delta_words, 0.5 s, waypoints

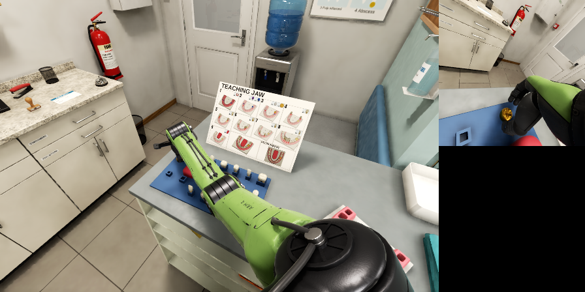R -179 617 629, 2 100 1, -31 0 95, 44, tips 15 17 124, 23 76 125, 7 76 125, -10 40 66. Base. Head -42 42. Camera 664, 0 67 74, 100 0 0

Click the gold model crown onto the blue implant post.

R right 2 down 20 away 2 close 1t500500500m500499500r500500500
